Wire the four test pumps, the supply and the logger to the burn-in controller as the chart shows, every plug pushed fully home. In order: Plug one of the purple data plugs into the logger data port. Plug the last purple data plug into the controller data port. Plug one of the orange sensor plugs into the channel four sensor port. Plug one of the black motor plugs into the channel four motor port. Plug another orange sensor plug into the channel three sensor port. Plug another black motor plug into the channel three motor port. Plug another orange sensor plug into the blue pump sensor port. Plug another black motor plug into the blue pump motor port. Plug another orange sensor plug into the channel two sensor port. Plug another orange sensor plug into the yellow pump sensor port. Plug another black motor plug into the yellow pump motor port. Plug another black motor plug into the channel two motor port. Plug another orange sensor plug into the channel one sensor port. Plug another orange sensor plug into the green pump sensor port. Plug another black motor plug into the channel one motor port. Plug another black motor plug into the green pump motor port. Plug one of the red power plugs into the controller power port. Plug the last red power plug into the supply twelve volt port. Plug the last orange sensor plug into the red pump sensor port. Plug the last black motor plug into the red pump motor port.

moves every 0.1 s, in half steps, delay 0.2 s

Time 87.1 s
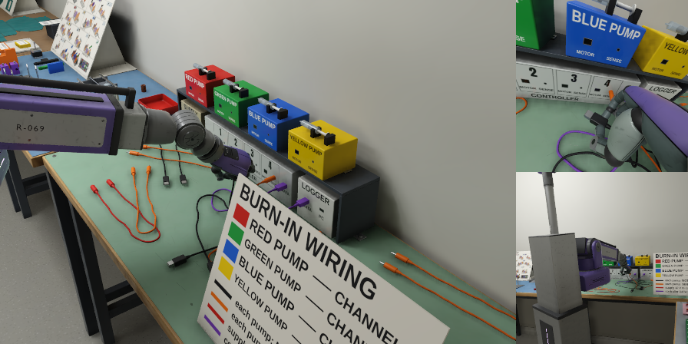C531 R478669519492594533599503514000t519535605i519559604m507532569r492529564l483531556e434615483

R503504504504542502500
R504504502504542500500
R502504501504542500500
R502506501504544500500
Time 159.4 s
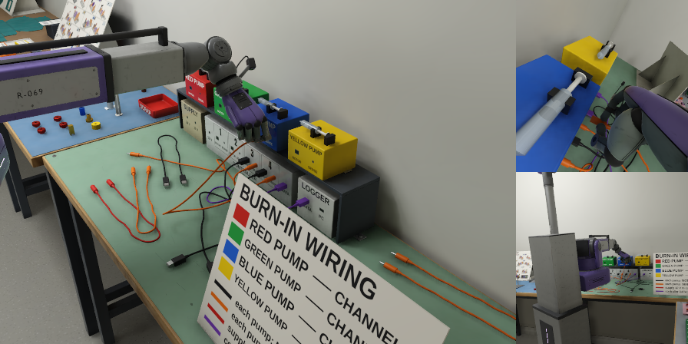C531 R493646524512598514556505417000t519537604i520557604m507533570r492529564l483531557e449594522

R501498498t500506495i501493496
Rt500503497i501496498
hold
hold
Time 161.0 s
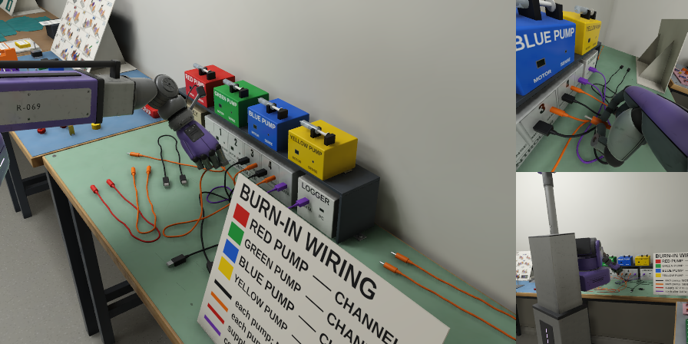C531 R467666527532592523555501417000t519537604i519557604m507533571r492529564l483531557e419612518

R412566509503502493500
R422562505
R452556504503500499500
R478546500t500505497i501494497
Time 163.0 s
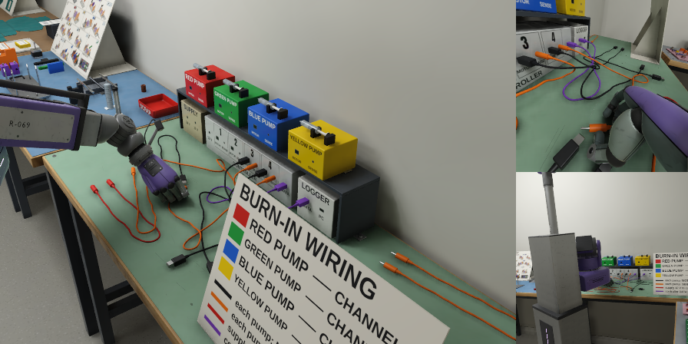C531 R444687529539588526555500416011t517525604i518568605m506536585r492531577l482532569e395633518

Rt501509497i501491496l502499496
Rt500500501i499504502m500501502r500501502l500501502
Rm500501503r500501503l500501502
R501498498t500496502m500501503l500501502
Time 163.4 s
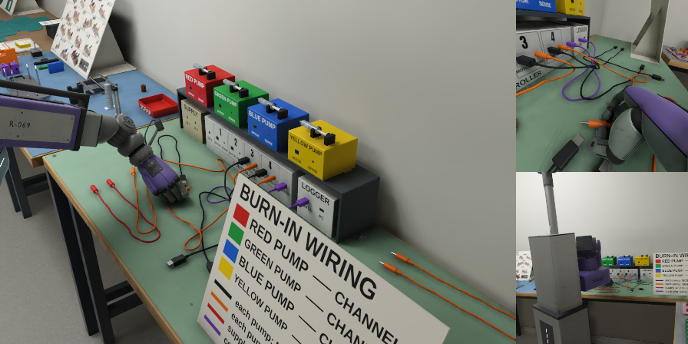C531 R444687529539588526555500416000t518534601i519559601m506534583r492530575l483531566e395633518

Rm500501501l500501502
Rm500501501
hold
Rl500500501
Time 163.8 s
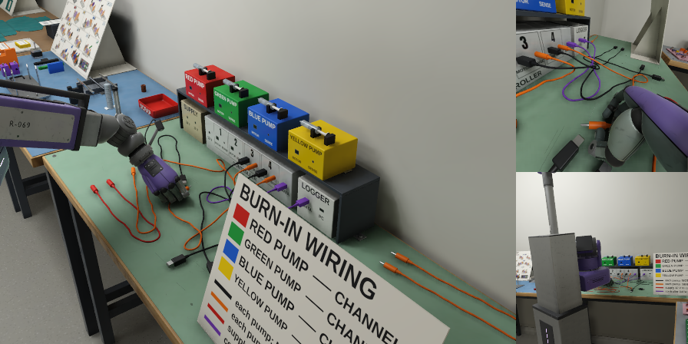C531 R444687529539588526555500416006t518530604i518566605m507536586r492531578l482532569e395633518

hold
R501498498500494500500
R500498500500486500500
R500498500500478500500
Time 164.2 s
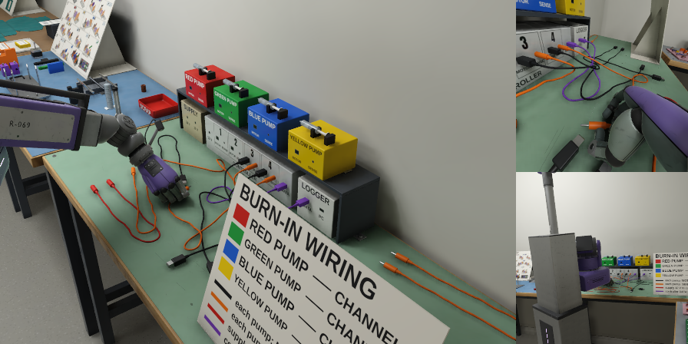C531 R444687529539588526555500416006t518530604i518566605m507536587r492531578l482532570e395633518

R500498500500470500500
R500500500500470500500
R498504499500476500500
R500506500500486500500
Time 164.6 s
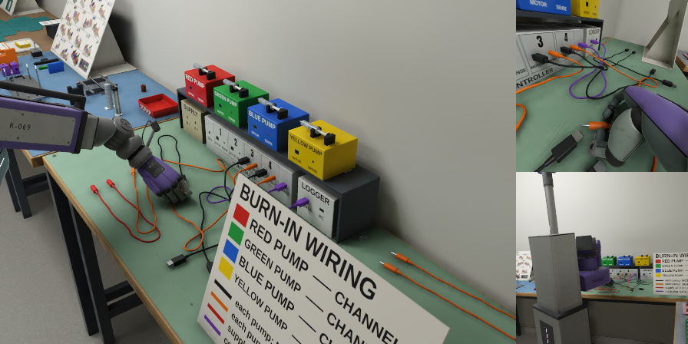C531 R444687529534588532568500426007t518530604i518566605m507536587r492531578l482532570e394632514

R500506500
R500506500500498500500
hold
Rt499503501i500498501
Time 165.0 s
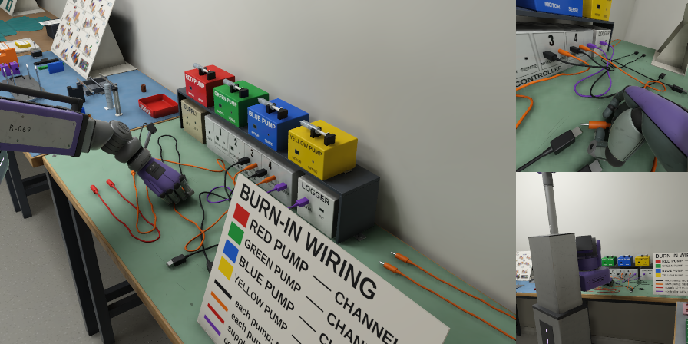C531 R444687530532588534574500433007t518530604i518566604m507536587r492531578l482532570e394632510

R500504500502500501500t499505501i500496501
hold
Ri501496500
Ri501495499
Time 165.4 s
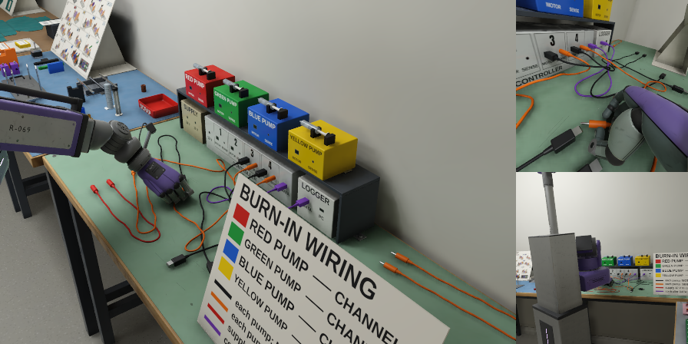C531 R444687530531588535574500433003t518532604i518564604m507536587r492531578l482532570e393632510

hold
Rt499503500i500495499
Rt500501499i500498499
Rt500505498i501495497m500499497r500499497l501499498
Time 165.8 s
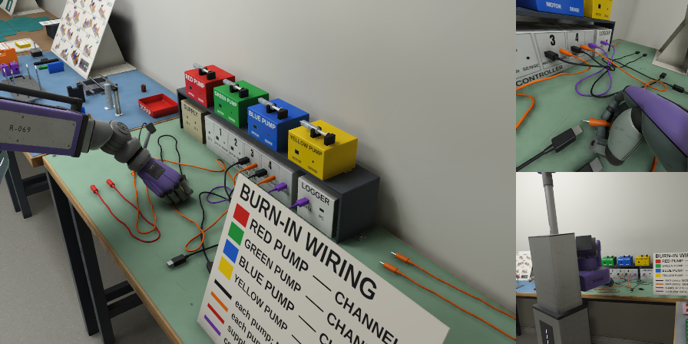C531 R444687530531588535574500433000t518534604i519559604m507536587r492531578l482532570e393632510

Rt500509496i502492495m500498496r500499496l501499496
Rt500509496i502491495m500498496r500499496l502499496
Rt500509496m500498496r500499496l502500496
Rm500498496r500499496l502500496
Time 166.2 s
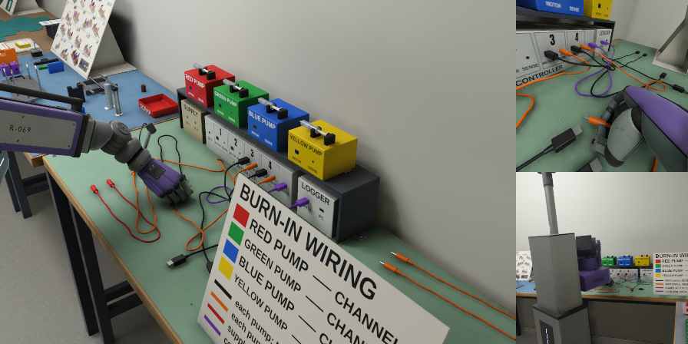C531 R444687530531588535574500433000t519535603i520557603m507535583r492530575l483531567e393633510

Rm500499496r500499496l501499496
R503504499i501492496m500499496r500499496l500499496
Rm500499496r500499496l500499496
Rm500499496r500499496
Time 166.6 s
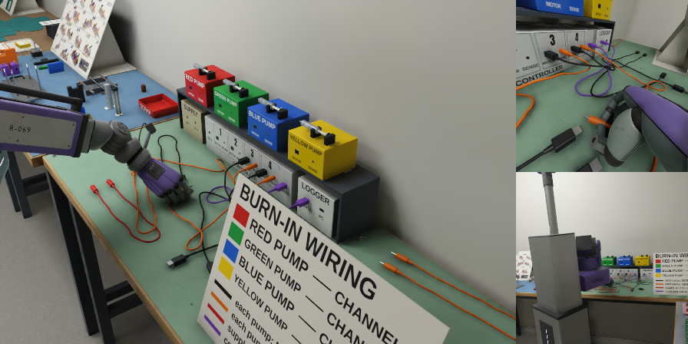C531 R444687530531588535574500433000t519536604i520557603m507533579r492529571l484531562e393632510

R503500499m500499496r500499496l501501498
R504482500
R510462503500504500500m500500497r500500497l500501499
R533446514496510500500t500505496i500494497m500500497l500500499
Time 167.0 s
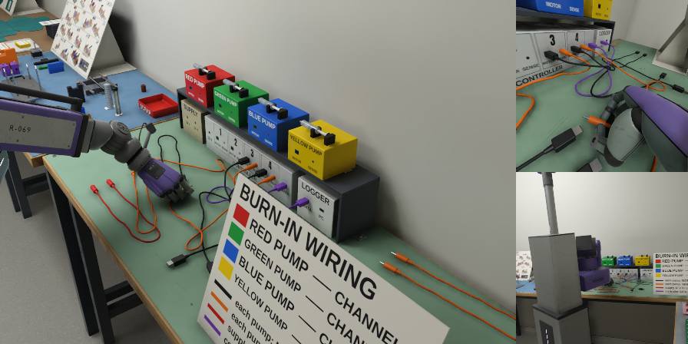C531 R444687530531588535574500433000t519536604i520557603m507532574r492528567l484531558e393632510

R561444525493518501500t499503497i499496498m500501498
R584452533492524503500r500501498l500500501
R593460533492526503500t500504497i501495497
R595456519495522502500t500503497l500500501
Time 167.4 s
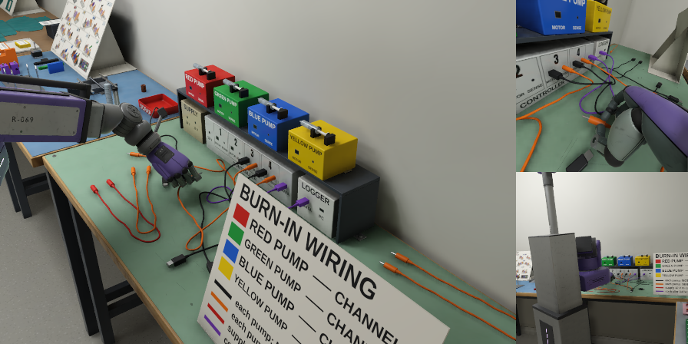C531 R452677533533590529569499427000t519536604i519557604m507532571r492528565l483531557e399626515

R589448500499518502500t500504497r499501498
R574434471507510499500t500505497i501493496
R557426450512504497500t500506496i501492495m500500499l501500500
R544422435512500497500t500507495r500500498
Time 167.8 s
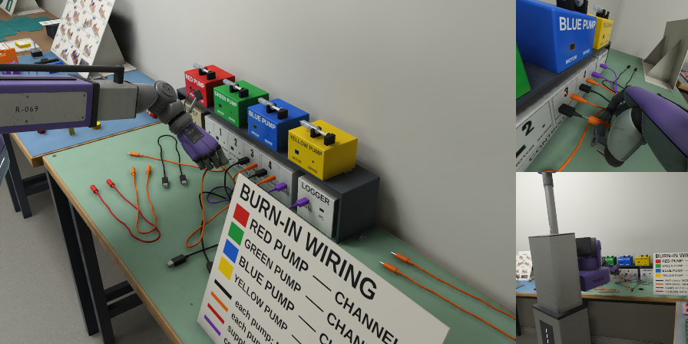C531 R471668536534591522557498418000t519536604i519557604m507533571r492529565l483531557e417619527

R540424430510502498500t500508495i502491495
R541430438507502499500t500507495i502492495
R546438451t500508495
R545458480i501492495
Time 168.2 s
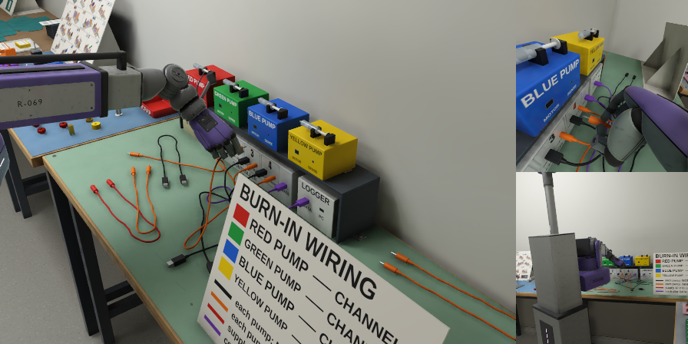C531 R480653524535589529556504418000t519536604i520557603m507533570r492529564l483531556e425606515

R539478501t500507495
R523494509t500504497i500495498
Rt500503497i500497498m500500501
Rr499500500l500500502
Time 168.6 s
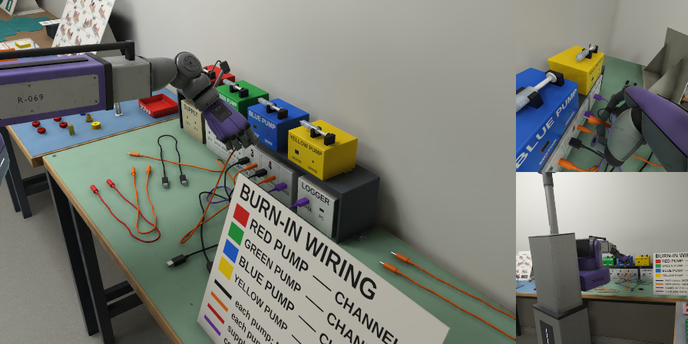C531 R489646521535589529556505418000t518536605i520557603m507533570r492529564l483531556e433599511

R499498497m500500502
Ri500495498
hold
hold
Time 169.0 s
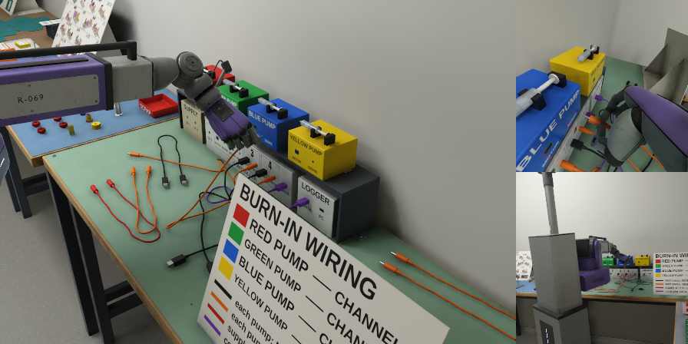C531 R489646521536589529556505418000t518537604i520557603m507533571r492529565l483531557e433599511

hold
R504498502497500505500t500504498i501494497m500500501r500501499l501500502
R508498506495500511500i501494496m500500499l501500501
R514498509490500515500r500500498l501500500
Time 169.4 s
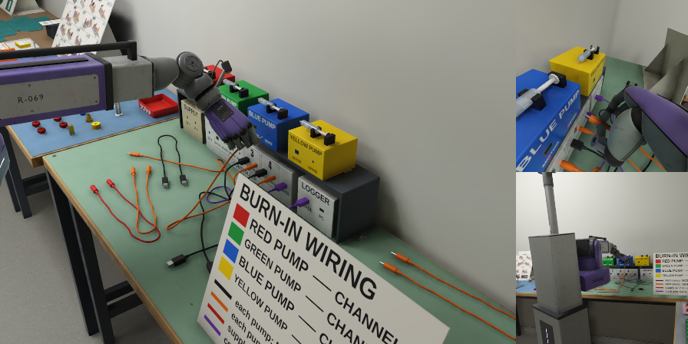C531 R489646521535589529556505417000t518537604i519557604m507533572r492529565l482531557e433599511

R515498510490500515500t500505497
R514498509492500512500t500505496i501495497m500500499
R510498507496500509500
R509498504
